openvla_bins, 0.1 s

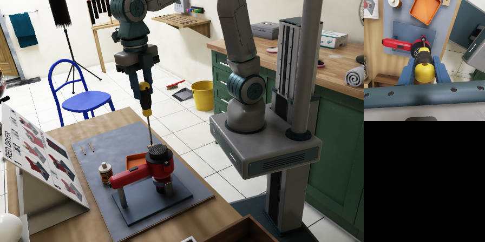R -107 -80 822, 9 87 49, 69 -41 60, 32. Base. Camera 647, -9 -87 -48

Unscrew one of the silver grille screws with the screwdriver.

129 128 127 134 168 150 53 128 128 128
